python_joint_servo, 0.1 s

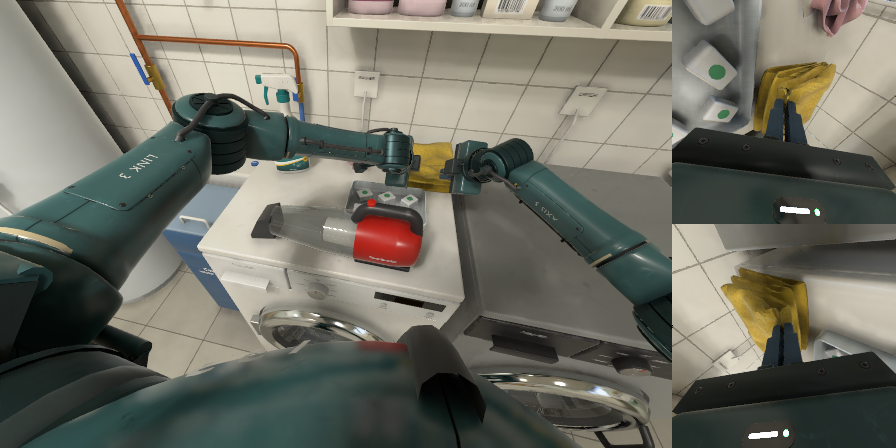R joints 64 21 -62 69 -135 51 122, 701 -81 77, 68 30 -67, -68 -10 -73, 3. L joints 88 13 -107 69 44 -46 -4, 690 25 78, 75 -13 -64, 66 9 75, 4. Torso joints 390. Base. Head 18 47. Camera 105 24 468, 65 21 -74, 31 -95 0
right.servo_j([1.115, 0.364, -1.088, 1.199, -2.352, 0.887, 2.128])
right.gripper.move(0.003)
left.servo_j([1.539, 0.220, -1.875, 1.205, 0.775, -0.804, -0.074])
left.gripper.move(0.004)
torso.move(0.390)
base.move(0.000, 0.000, 0.000)
head.move(0.310, 0.826)

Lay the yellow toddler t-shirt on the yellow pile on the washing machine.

right.servo_j([1.117, 0.358, -1.088, 1.182, -2.346, 0.881, 2.118])
right.gripper.move(0.000)
left.servo_j([1.536, 0.218, -1.875, 1.198, 0.778, -0.799, -0.079])
left.gripper.move(0.000)
